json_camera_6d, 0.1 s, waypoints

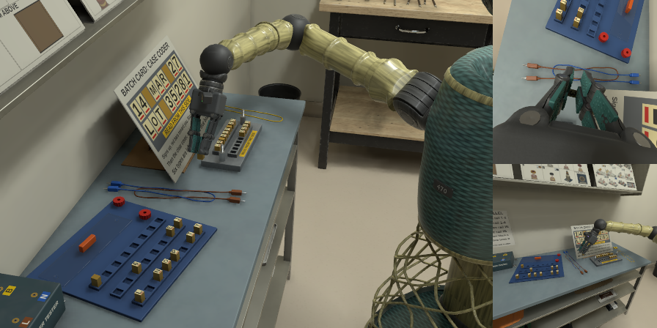R -123 -44 1627, -20 98 1, -94 -19 28, 15. Base. Camera 939, 1 -85 -52
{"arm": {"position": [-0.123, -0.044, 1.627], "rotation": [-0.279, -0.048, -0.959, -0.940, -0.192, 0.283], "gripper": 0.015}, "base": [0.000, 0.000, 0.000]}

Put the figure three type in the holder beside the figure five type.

{"arm": {"position": [-0.088, -0.082, 1.683], "rotation": [-0.262, -0.032, -0.964, -0.948, -0.179, 0.264], "gripper": 0.009}, "base": [0.000, 0.000, 0.001]}
